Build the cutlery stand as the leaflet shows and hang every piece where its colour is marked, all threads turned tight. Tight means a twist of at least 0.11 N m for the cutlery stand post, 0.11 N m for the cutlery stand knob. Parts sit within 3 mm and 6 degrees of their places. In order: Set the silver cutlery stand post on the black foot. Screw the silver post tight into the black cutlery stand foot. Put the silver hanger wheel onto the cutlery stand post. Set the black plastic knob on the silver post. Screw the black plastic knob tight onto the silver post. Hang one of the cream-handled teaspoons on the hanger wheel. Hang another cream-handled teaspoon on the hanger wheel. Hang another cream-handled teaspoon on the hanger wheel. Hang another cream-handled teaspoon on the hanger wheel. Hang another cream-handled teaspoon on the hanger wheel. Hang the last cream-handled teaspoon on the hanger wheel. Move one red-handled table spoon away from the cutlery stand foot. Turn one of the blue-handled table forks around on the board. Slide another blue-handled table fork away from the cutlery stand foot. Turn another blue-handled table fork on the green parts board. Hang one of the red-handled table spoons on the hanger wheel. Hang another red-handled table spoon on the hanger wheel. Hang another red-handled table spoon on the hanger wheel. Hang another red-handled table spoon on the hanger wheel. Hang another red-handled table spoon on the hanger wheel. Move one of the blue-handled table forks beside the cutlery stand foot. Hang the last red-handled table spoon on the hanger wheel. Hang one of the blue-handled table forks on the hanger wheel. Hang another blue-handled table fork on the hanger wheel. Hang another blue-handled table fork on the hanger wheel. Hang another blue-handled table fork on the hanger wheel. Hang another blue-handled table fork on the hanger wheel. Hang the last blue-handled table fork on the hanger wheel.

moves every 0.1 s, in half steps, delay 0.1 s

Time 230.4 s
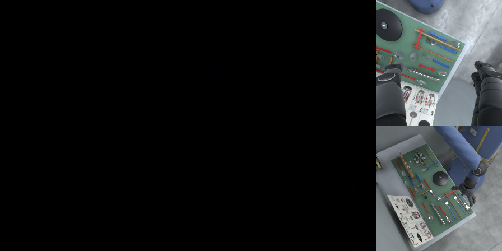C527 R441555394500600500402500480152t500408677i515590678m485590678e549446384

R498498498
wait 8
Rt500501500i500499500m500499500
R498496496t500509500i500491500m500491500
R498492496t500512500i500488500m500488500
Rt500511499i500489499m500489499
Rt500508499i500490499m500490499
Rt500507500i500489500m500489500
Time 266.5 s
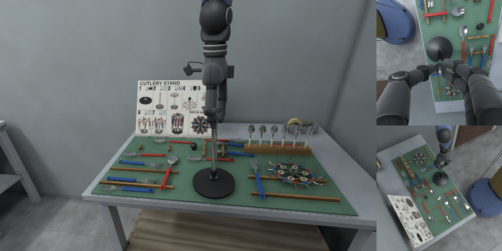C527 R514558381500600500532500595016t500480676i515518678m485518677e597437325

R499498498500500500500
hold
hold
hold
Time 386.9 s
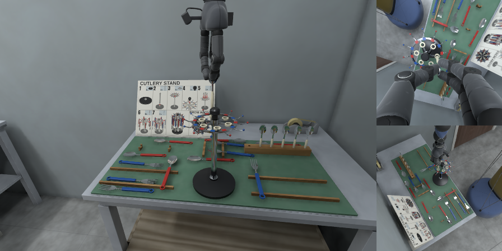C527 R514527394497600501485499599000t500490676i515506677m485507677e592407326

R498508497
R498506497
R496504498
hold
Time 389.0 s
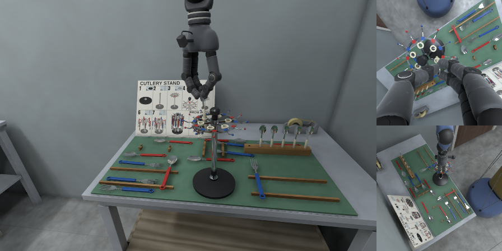C527 R505540391502600494424505565000t500490676i515506677m485507677e582408339

R485510484498460497500
R486512485498462497500
R488514487498468497500e487502517
R492518489499476496500e483500517
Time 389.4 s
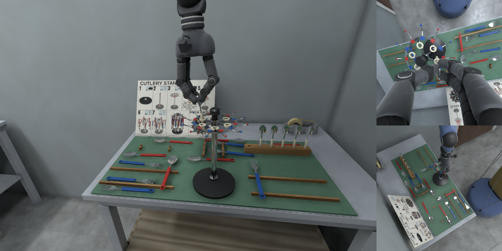C527 R503543388505600494409507540000t500490676i515506677m485507677e579408343

R494522492498484494500
R498530494497494492500
R500532497496502491500
R499526498497502492500
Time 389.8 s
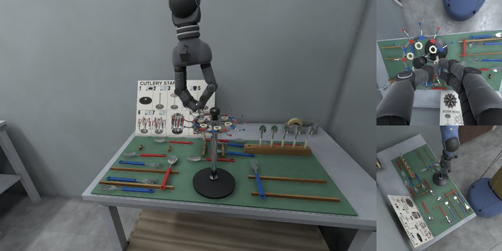C527 R502549387510599493405512528000t500490676i515506677m485507677e575409348

R499514498
R499504498500500497500
Rt500508497i500492497m500494498
Rt500503499i500497499m500498499
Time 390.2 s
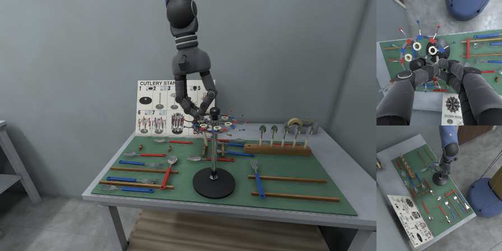C527 R503553387514599491405516528000t500490676i515506677m485507677e571411352

Rt500499500i500501500m500501500
Rt500498500i500502500m500502500
Rt500497500i500503500m500503500
Rt500497500i500503500m500503500
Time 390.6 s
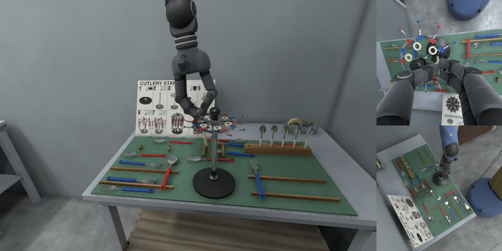C527 R503553387514599491405516528000t500488676i515508678m485508678e571411352

hold
Ri500504500m500503500
Rm500503500
Rt500499500i500503500
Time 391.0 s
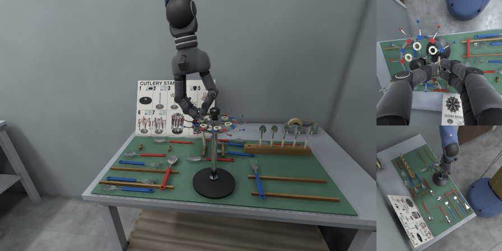C527 R503553387514599491405516528004t500485676i515511678m485511678e571411352

hold
hold
Rm500501500
hold
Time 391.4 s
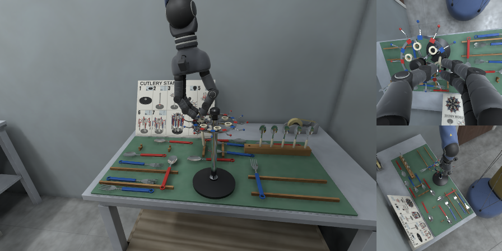C527 R503553387514599491405516528007t500484676i515514678m485514678e571411352

hold
R496488498
R497476500
R501460504500504500500
R508446511503510500500t500495500i500505500m500505500e512470479
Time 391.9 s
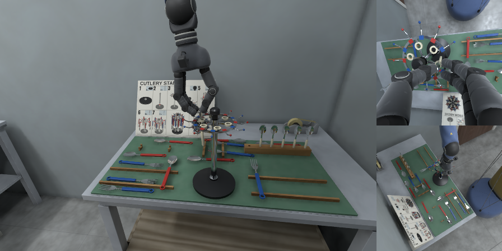C527 R503550387514599491406516529007t500484676i515514678m485514678e571410352

R528440524504520499500
R552440536506532501500
R577452547507542502500
R594468557508548501500i500501500e546502448
